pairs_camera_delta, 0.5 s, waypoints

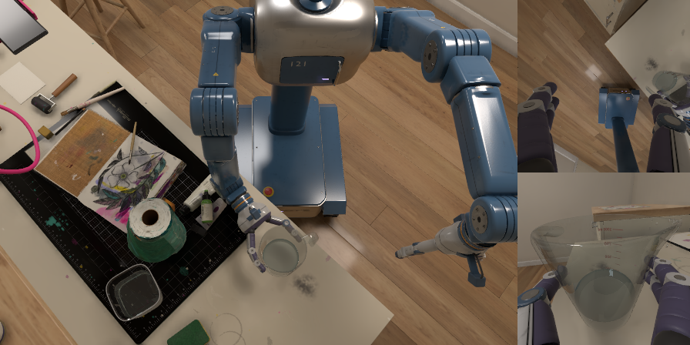R 55 210 1065, 61 78 -11, -78 57 -25, 109, tips 0 -61 147, 12 66 147, -12 63 147. L 367 165 816, 0 40 91, -100 1 -1, 126, tips 0 75 145, 12 -74 147, -12 -74 147. Camera 1896, 0 -39 -92

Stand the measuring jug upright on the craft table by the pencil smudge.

R: position x=+0 y=+1 z=+2 rotation rx=+0.0 ry=+0.0 rz=-0.1 grip=+14 thumb thumb_x=+0 thumb_y=-9 thumb_z=+0 index index_x=+0 index_y=+7 index_z=+0 middle middle_x=+0 middle_y=+8 middle_z=+0 | L: position x=+0 y=-1 z=+0 rotation rx=+0.2 ry=+0.0 rz=+0.0
